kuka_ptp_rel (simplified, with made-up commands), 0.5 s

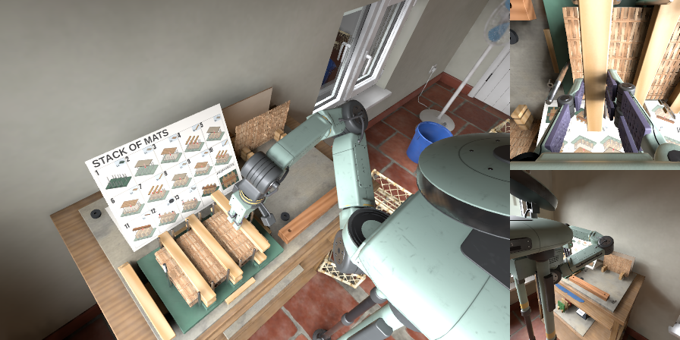R joints 42 114 -59 132 -63 96 -82, 507 164 156, 19 0 -98, 0 100 0, 29. Torso joints 619. Base. Camera 191 493 891, 43 -49 -76, -66 -75 11

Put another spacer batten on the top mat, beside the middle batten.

PTP_REL {A1 -0.19, A2 -1.92, A3 -5.06, A4 3.89, A5 -4.63, A6 -3.40, A7 1.90}
GRIP(0.0)
